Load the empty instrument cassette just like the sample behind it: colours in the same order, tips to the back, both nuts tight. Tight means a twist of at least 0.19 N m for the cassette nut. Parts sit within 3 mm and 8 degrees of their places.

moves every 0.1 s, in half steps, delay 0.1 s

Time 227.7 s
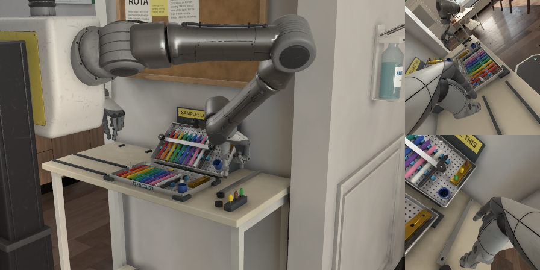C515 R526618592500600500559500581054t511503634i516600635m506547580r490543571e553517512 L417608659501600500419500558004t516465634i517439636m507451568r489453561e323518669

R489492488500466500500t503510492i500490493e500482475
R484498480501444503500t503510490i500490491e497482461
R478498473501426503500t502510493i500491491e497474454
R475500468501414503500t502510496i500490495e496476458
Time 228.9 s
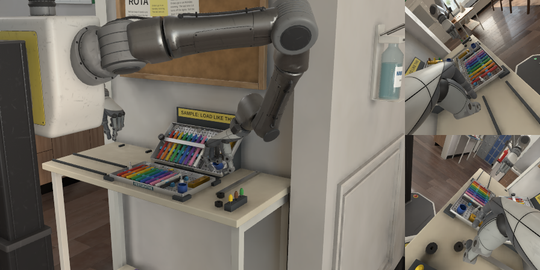C515 R513616578497600498414498551017t516526622i518572623m506547579r490543571e552506507 L417608659501600500419500558004t516465634i517439636m507451568r489453561e323518669

R494500494493400502500t500505499i500497499m500500499r500501499e496518596
R496500499494404500500t500502500i499500500m500501500r499500500e490506609
R497498501496406501500i500501500
R497498501494406500500m500500501r500500501
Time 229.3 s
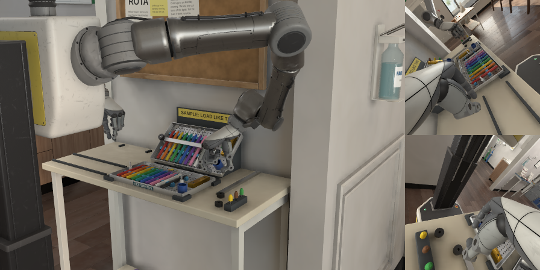C515 R512616577499600495401498484013t516530622i518571623m506547579r489543571e552509524 L417608659501600500419500558004t516465634i517439636m507451568r489453561e323518669

R498498499494406498500
R498498499497408497500
R496500499497406497500e468504586
R496498499495406496500
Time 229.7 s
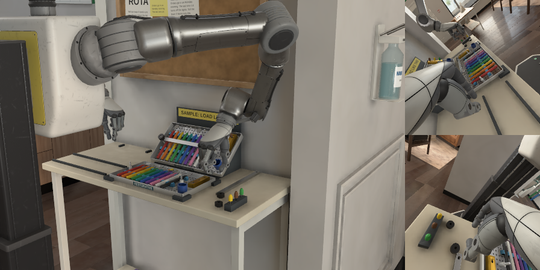C515 R512616577503600494432498427014t516529622i518573623m507547580r489544571e547508543 L417608659501600500419500558004t516465634i517439636m507451568r489453561e323518669

R498500499495406496500
R499498502497408497500
R507500515498402495500
R522498535499394496500
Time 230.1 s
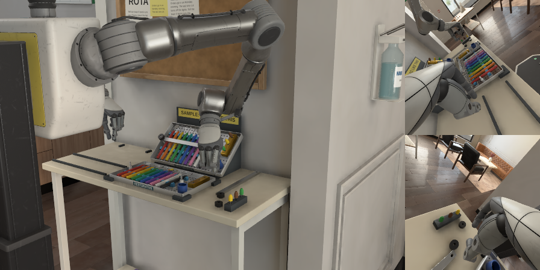C515 R512616577508600496492497400014t516529622i518573623m507547580r489544571e541507557 L417608659501600500419500558004t516465634i517439636m507451568r489453561e323519669

R540498563499392496500
R556498587499396496500e455472556
R564500601500412494500
R564504601501434496500
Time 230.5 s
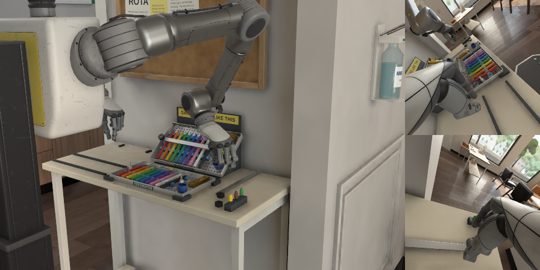C515 R522616592510599503561496421014t516529622i518573623m507547580r489544571e532502570 L417608659501600500419500558004t516465634i517439636m507451568r489453561e323518669

R554520582503458497500e490524518
R539542558503474497500e501550509
R521552531503486499500e500562511
R509542512503494499500e499548508
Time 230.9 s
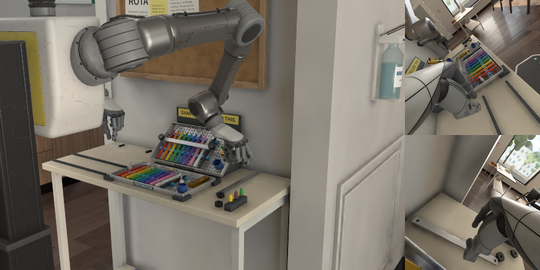C515 R531622607510599506580495441014t516529622i518573623m507547580r489544571e529505574 L417608659501600500419500558004t516465634i517439636m507451568r489453561e323518669

R501524503
hold
hold
R501500498
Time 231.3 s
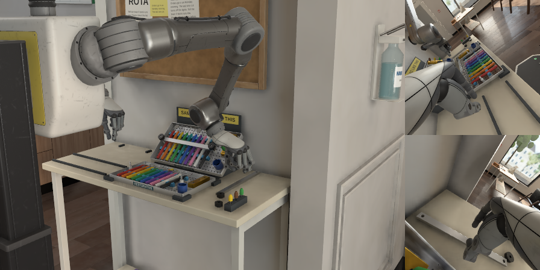C515 R532627609510599507581495442014t516529622i518573623m507547580r489544571e529511574 L417608659501600500419500558004t516465634i517439636m507451568r489453561e323518669

hold
R501504498
R501512498
R501520498
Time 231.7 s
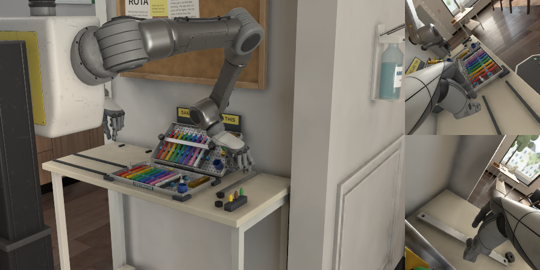C515 R532627609511599507581495442014t516529622i518573623m507547580r489544571e529511575 L417608659501600500419500558004t516465634i517439636m507451568r489453561e323518669

R501526496
R501528496
R499532497
R499530497
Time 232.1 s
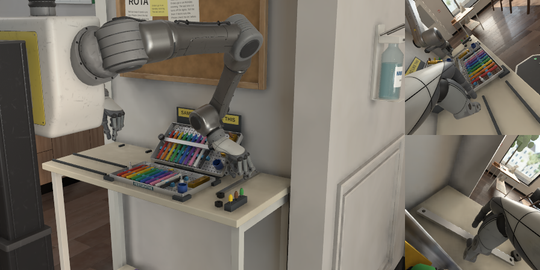C515 R532633609511599507581495441014t516529622i518573623m507547580r489544571e529516575 L417608659501600500419500558004t516465634i517439636m507451568r489453561e323518669

R501522498
R501510496
hold
R501502496
hold
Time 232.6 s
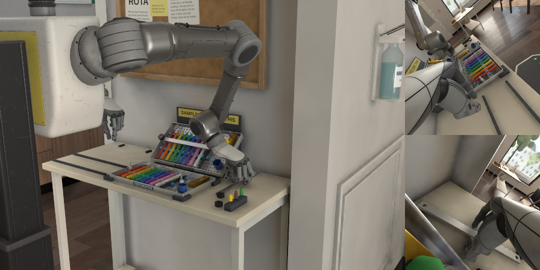C515 R532637609510599507581496441014t516529622i518573623m507547580r489544571e528520576 L417608659501600500419500558004t516465634i517439636m507451568r489453561e323518669

hold
Rt500503501i500497500
Rt500504501i500495500
hold
R501502496t501504500i501495500
Rt501504500i501495500
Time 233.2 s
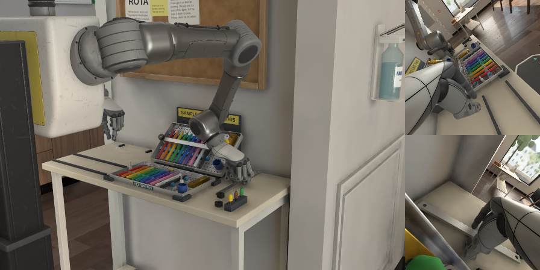C515 R532637609510599507581496442009t517532622i518569624m507547580r489544571e528520576 L417608659501600500419500558004t516465634i517439636m507451568r489453561e323518669

Rt501504500i501495500
Rt500504500i500495500
Rt500500501i500499500
Rt500503499i500497498m500500499r500500499
Rt500506498i501494497m500500496r500500497
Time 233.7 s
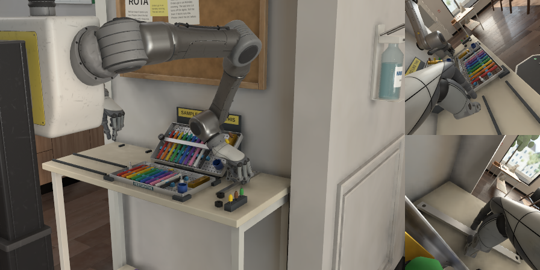C515 R532637609511599507581495441004t517536622i519565624m507547580r489544571e528520576 L417608659501600500419500558004t516465634i517439636m507451568r489453561e323518669

Rt500506498
R501498498t500506499m500500496r500500497
R501496498t500505499m500500497r500500497
R501494498t500506499m500500497r500500497
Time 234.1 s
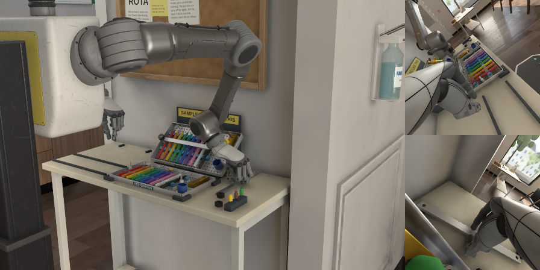C515 R532637609510599507581496442003t517536622i519564623m507547575r489544568e528520576 L417608659501600500419500558004t516465634i517439636m507451568r489453561e323518669

R501490496t500506498i501494498m500500497r500500497
R499484496
R496466494t500506498m500500497r500501497
R489438488500502500500
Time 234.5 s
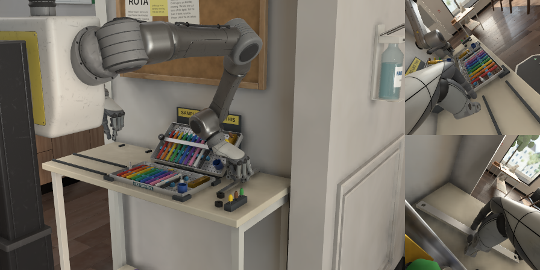C515 R532635609511599507581495442003t517537622i519564623m507547572r489544564e528518576 L417608659501600500419500558004t516465634i517439636m507451568r489453561e323518669

R473430476500508500500t500506498m500501497r500501497
R448446454500516500500
R422470450500532500500
R401486461500548500500t500506498m500501499r499502499e478518526
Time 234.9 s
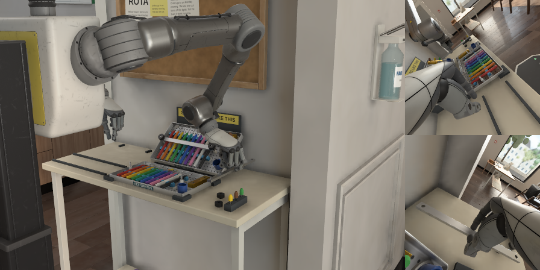C515 R524623602511599507576496435003t517537622i519564623m507548569r489545561e530509574 L417608659501600500419500558004t516465634i517439636m507451568r489453561e323518669

R385498489497564501500e465538541
R378500523497578501500
R373500547499588502500
R373500555499590502500
